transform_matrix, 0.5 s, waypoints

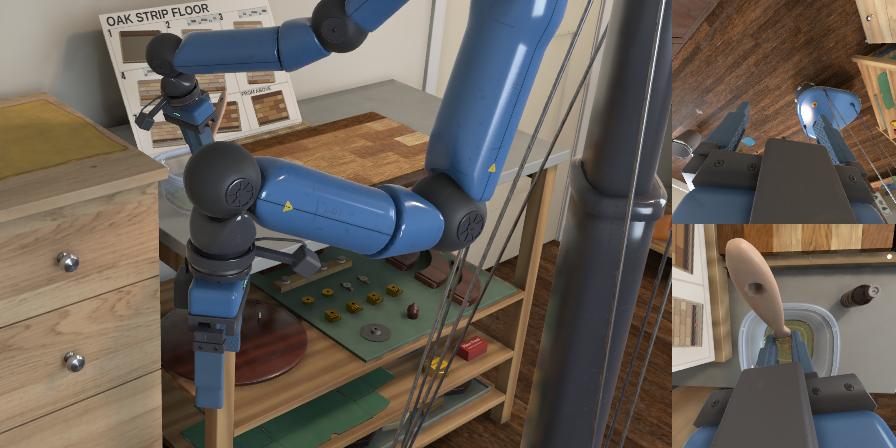R 563 -374 906, -23 -33 -92, -83 56 0, 22. L 381 457 1009, 0 0 -100, 0 -100 0, 94. Base. Camera 232 1308 1626, 4 -89 -45, -99 -7 7
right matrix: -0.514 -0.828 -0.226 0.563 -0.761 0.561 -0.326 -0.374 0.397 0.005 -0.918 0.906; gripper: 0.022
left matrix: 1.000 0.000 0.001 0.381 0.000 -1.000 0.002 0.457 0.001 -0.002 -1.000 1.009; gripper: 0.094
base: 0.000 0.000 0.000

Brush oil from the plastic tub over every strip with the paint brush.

right matrix: -0.515 -0.828 -0.221 0.563 -0.761 0.561 -0.327 -0.375 0.394 0.000 -0.919 0.896; gripper: 0.000
left matrix: 1.000 0.000 0.001 0.381 0.000 -1.000 0.001 0.457 0.001 -0.001 -1.000 1.009
